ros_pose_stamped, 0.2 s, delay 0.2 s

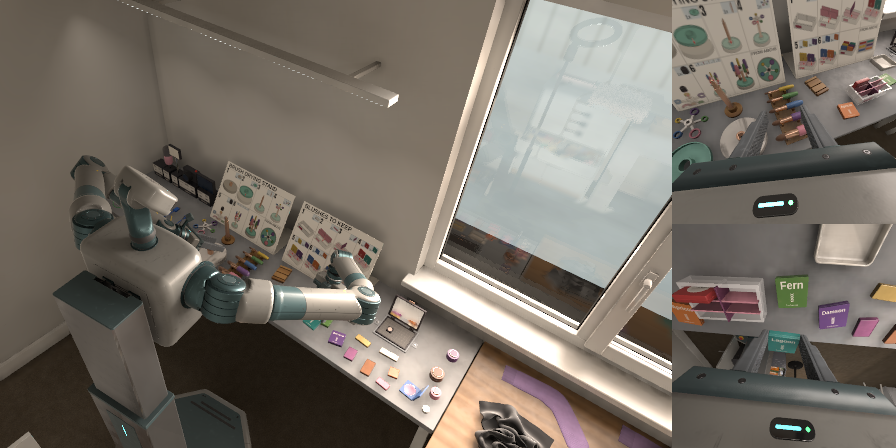R 510 -314 85, -41 11 -91, -22 -98 -2, 57. L 530 188 186, 68 -36 -64, -38 -92 11, 60. Base. Camera -531 -797 1560, 69 30 -65, 47 -88 9
right_pose: {position: {x: 0.5101, y: -0.3140, z: 0.0851}, orientation: {x: -0.971, y: 0.105, z: 0.213, w: 0.032}}
right_gripper: {position: 0.0571}
left_pose: {position: {x: 0.5300, y: 0.1883, z: 0.1859}, orientation: {x: 0.893, y: -0.152, z: 0.402, w: 0.132}}
left_gripper: {position: 0.0603}
base: {forward: 0.0000, left: 0.0000, turn_left: 0.000}

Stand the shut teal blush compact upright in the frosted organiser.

right_pose: {position: {x: 0.5285, y: -0.2873, z: 0.1236}, orientation: {x: -0.995, y: 0.086, z: -0.025, w: 0.031}}
right_gripper: {position: 0.0472}
left_pose: {position: {x: 0.5292, y: 0.1880, z: 0.1863}, orientation: {x: 0.893, y: -0.152, z: 0.402, w: 0.132}}
base: {forward: -0.0001, left: 0.0001, turn_left: 0.000}
